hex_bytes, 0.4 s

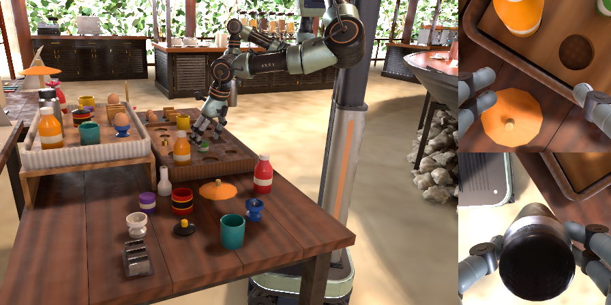R 21 273 1572, -3 99 -15, -99 0 15, 47, tips 0 -32 145, 12 32 146, -12 32 146. L -60 357 1013, -23 95 19, 64 0 77, 70, tips 0 44 145, 12 -43 147, -12 -43 146. Base. Camera 1259, 1 37 93, 100 -3 0

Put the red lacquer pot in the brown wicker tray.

8017F081081C7F07FFBF18008008008008008008008008005AE41C86A8EF85051B72B800800800800800800800800800800800800
